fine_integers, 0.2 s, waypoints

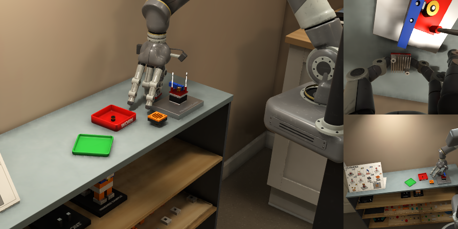R 541 242 25, -1 3 -100, -44 90 3, 40, tips 0 -33 176, 30 110 169, 0 30 178, -30 110 169. Camera -645 1317 757, 64 -63 -45, -68 -73 6
54133,24235,2488,7031,-30584,-531,3961,0,-3341,17574,3034,10992,16862,0,2950,17753,-3034,11018,16871

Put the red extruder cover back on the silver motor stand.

54140,24249,3273,7032,-30584,-535,2464,0,-2791,17470,3034,10292,17262,0,2178,17551,-3034,10574,17085
